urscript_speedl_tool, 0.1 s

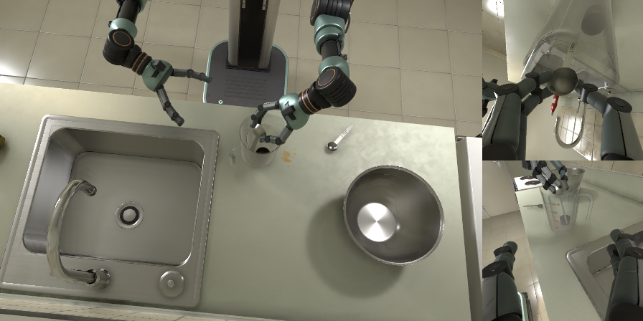R -97 983 510, 82 34 -46, -49 0 -87, 126, tips 0 -75 145, 12 74 146, -12 73 147. L 87 959 412, -67 73 -15, 40 18 -90, 26, tips 0 24 145, 12 -21 146, -12 -18 146. Camera 1284, 4 95 32, 100 -4 0

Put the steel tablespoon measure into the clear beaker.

speedl(in_tool([0.000, 0.000, 0.000, 0.00, 0.00, 0.00]), a=5) # right
rq_move(0) # right
set_thumb([0.000, 0.000, 0.000]) # right
set_index([0.000, 0.000, 0.000]) # right
set_middle([0.000, 0.000, 0.000]) # right
speedl(in_tool([0.003, 0.002, 0.009, -0.01, 0.04, 0.01]), a=5) # left
rq_move(234) # left
set_thumb([0.000, 0.000, 0.000]) # left
set_index([0.000, 0.000, 0.000]) # left
set_middle([0.000, 0.000, 0.000]) # left
